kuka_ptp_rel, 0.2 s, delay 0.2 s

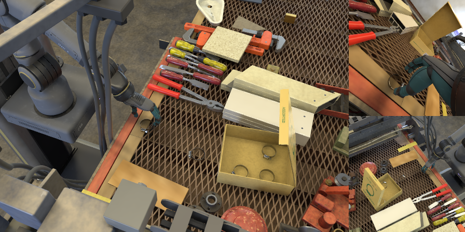R joints 12 -11 9 137 13 17 -15, 421 -1 45, 1 0 -100, 100 1 1, 56, tips 13 5 104, 18 73 106, 3 74 105. Torso joints 502. Camera 713 -517 846, -21 56 -80, 94 35 0

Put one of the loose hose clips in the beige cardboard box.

PTP_REL {A1 -0.24, A2 0.76, A3 -0.07, A4 0.70, A5 0.26, A6 -1.45, A7 -0.27}
GRIP(55.7)
